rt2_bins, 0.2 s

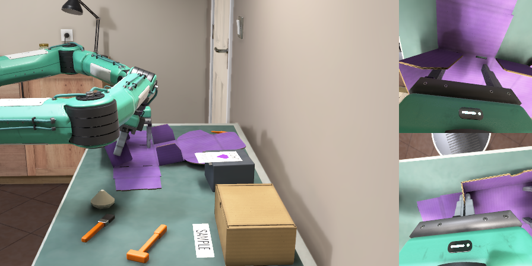R 529 -74 66, -33 4 -94, 12 99 0, 2. L 601 90 27, 0 0 -100, 99 -13 0, 84. Base. Camera 359 -1394 518, 29 91 -29, 96 -29 2

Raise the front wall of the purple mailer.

0 134 127 126 132 157 129 255 128 128 128 128 128 128 60 128 128 128
